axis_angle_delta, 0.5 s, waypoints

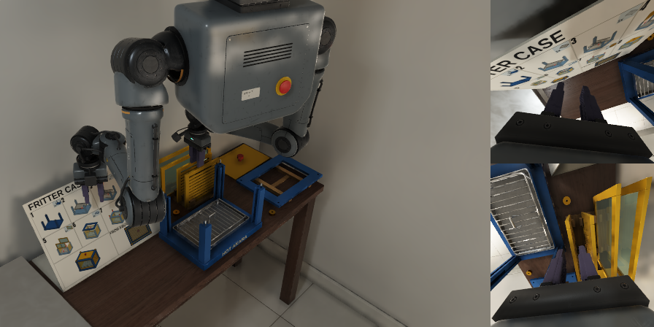R 387 -102 205, 0 0 -100, 97 22 0, 27. L 309 310 249, 0 0 -100, -34 -94 0, 32. Base. Camera -856 624 1195, 65 -50 -57, -57 -82 7

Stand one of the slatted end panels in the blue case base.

right position: 0.1 -0.1 -8.0; rotation: -0.03 0.19 -0.98 0.5
left position: 0.1 0.0 0.0; rotation: 0.82 -0.35 -0.46 0.1
base: 0.0 0.0 0.0
